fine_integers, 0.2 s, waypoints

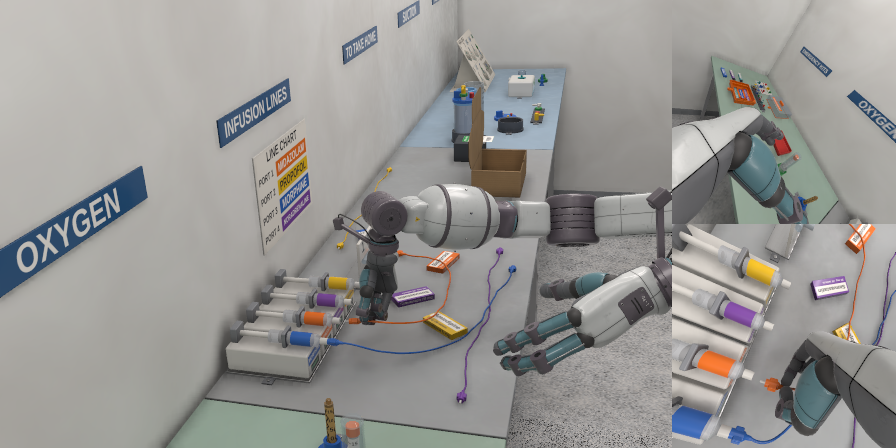R 936 -238 77, 25 63 -74, -24 -70 -68, 0, tips 24 46 133, 28 66 135, 9 55 83. L 638 268 380, 75 -49 -44, -46 -87 18, 119, tips 21 13 152, 30 -130 154, 6 -130 154. Base. Camera 734 1191 907, 16 -91 -38, -99 -14 -7
93579,-23838,7707,-23720,4143,-1880,0,2404,4582,13292,2785,6630,13548,868,5474,8300,63803,26750,38038,23266,-4430,13633,11900,2136,1349,15194,2994,-12956,15361,580,-13006,15449,0,0,0

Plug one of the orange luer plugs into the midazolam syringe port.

94004,-23978,7507,-23661,4746,-1873,0,2468,4896,13135,2792,6425,13445,862,5471,8348,63804,26761,38016,23271,-4434,13630,11900,2134,1348,15195,2995,-12955,15362,580,-13005,15449,-20,20,1
